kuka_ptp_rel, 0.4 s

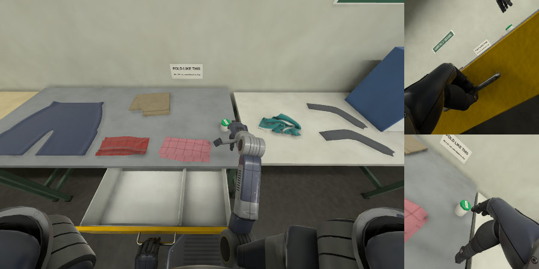R joints -65 22 65 112 -15 -65 -9, 528 -139 976, 31 0 -95, 95 0 31, 96, tips 15 -12 123, 21 101 126, 4 106 125, -13 107 122, -28 105 102. L joints -34 -46 -24 61 -131 -89 155, 130 193 745, 76 0 -65, -65 1 -76, 0, tips 15 -40 124, 19 -51 126, 4 -45 123, -12 -51 121, -29 -55 110. Torso joints 635. Base. Head 0 50. Camera 109 1 1493, 64 0 -77, 0 -100 0

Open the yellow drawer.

R: GRIP(95.6)
L: PTP_REL {A1 0.63, A2 -0.23, A3 -1.11, A4 -1.23, A5 -0.11, A6 -1.45, A7 0.39}
L: SET_thumb({thumb_x -1.2, thumb_y 0.5, thumb_z -0.5})
L: SET_index({index_x -0.3, index_y -0.9, index_z -0.1})
L: SET_little({little_x 0.5, little_y 1.3, little_z -0.6})
